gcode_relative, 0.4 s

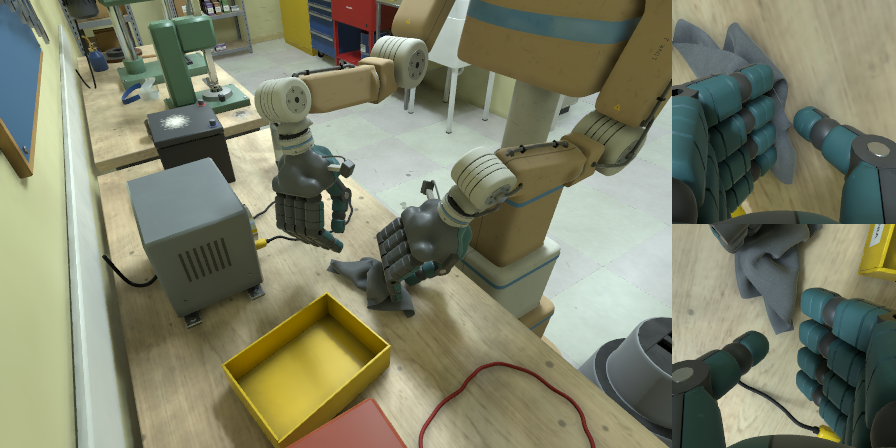R 559 0 1008, -12 23 -97, 94 35 -4, 27, tips 0 -28 180, 43 24 183, 14 24 183, -14 24 183, -43 24 183. L 461 125 936, 27 -31 -91, -87 32 -37, 16, tips 0 23 180, 43 -19 184, 14 -19 184, -14 -19 184, -43 -19 184. Camera 823 552 1514, -36 -69 -63, -87 50 -6

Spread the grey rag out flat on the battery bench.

T1 G91 G1 X0.0 Y0.0 Z0.0 A0.0 B0.0 C0.0 S26.8
T2 G91 G1 X0.6 Y0.1 Z-0.6 A0.0 B0.0 C0.0 S2.2
T2 M100 (thumb) 0.0 -5.1 0.1
T2 M100 (index) 0.0 5.8 0.0
T2 M100 (middle) 0.0 5.8 0.0
T2 M100 (ring) 0.0 5.8 0.0
T2 M100 (little) 0.0 5.8 0.0
